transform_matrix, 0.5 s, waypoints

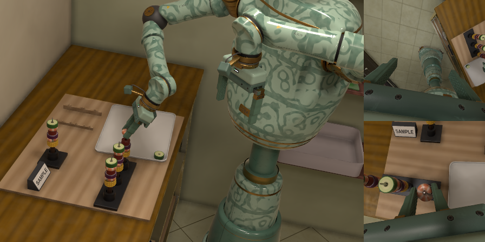R 396 -279 179, 45 -22 -86, -44 -90 0, 30. L 409 211 560, 0 0 -100, 0 -100 0, 110. Base. Camera 1271 1033 1254, -54 -64 -54, -80 58 12
right matrix: 0.776 -0.442 0.451 0.396 -0.382 -0.897 -0.221 -0.279 0.502 -0.001 -0.865 0.179; gripper: 0.030
left matrix: 1.000 0.000 0.000 0.409 0.000 -1.000 0.000 0.211 0.000 0.000 -1.000 0.560; gripper: 0.110
base: 0.000 0.000 0.000

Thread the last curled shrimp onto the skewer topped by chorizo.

right matrix: 0.777 -0.441 0.450 0.396 -0.382 -0.898 -0.220 -0.280 0.500 -0.001 -0.866 0.160; gripper: 0.024
left matrix: 1.000 -0.001 -0.002 0.409 -0.001 -1.000 0.001 0.211 -0.002 -0.001 -1.000 0.560
base: 0.000 0.000 -0.001
